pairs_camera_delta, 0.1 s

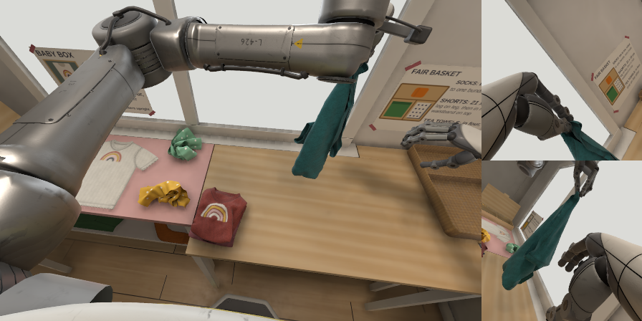R 469 -19 564, -44 23 87, -65 -75 -13, 69, tips 12 8 134, 25 94 135, 7 94 135, -12 94 131. L 256 -219 455, 22 33 92, -54 82 -17, 0, tips 18 -45 135, 26 -56 136, 3 -51 134, -11 -50 131. Base. Head 9 52. Camera 1605, 0 -62 -79

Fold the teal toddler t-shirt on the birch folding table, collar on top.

R: position x=+0 y=+0 z=+0 grip=+1 thumb thumb_x=+0 thumb_y=+0 thumb_z=+0 index index_x=+0 index_y=+0 index_z=+0 middle middle_x=-1 middle_y=+0 middle_z=+0 ring ring_x=+0 ring_y=+0 ring_z=+0 | L: position x=+0 y=+0 z=+0 thumb thumb_x=+7 thumb_y=-45 thumb_z=-27 index index_x=-9 index_y=+28 index_z=-14 middle middle_x=+3 middle_y=+10 middle_z=-6 ring ring_x=+0 ring_y=-2 ring_z=+1 | base forward=+0 left=+0 turn_left=+0.0
